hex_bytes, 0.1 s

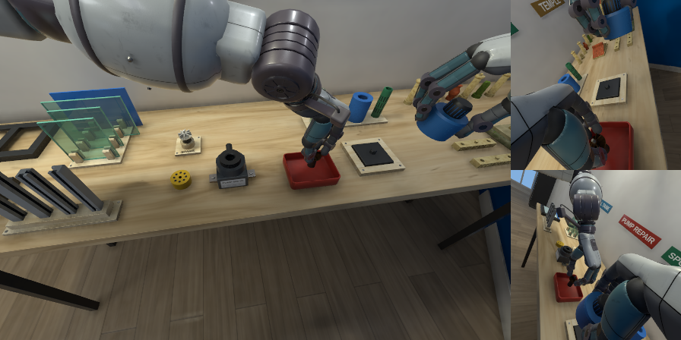R 334 219 311, -18 98 10, -86 -21 46, 49, tips 22 22 153, 30 93 155, 6 91 155. L 141 336 350, 0 100 0, -76 0 -65, 25, tips 22 -34 153, 30 -80 154, 5 -80 154. Camera 1264, 0 75 66, 100 0 0

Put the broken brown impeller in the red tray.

7FF800800800800800B688008008008008008008008008008007FE854800800800E9A800800800800800800800800800
